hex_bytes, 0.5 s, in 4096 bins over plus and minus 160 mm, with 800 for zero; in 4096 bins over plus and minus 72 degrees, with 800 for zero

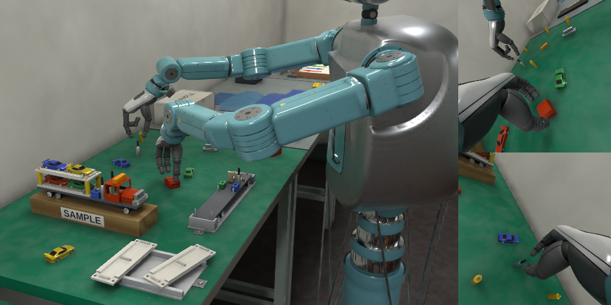R -283 513 1501, 0 100 -1, -99 0 -15, 12, tips 15 28 125, 15 66 126, 7 44 74. L -157 548 1277, 0 100 0, 53 0 -85, 49, tips 15 -15 125, 24 -79 125, 6 -79 125. Base. Camera 589, 0 36 93, 100 -1 0

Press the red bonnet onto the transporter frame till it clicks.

800800800800800800E1080080080080080080080080080082A8038E67FF7FF80F9B87FF7A380080084180080D841801800800800
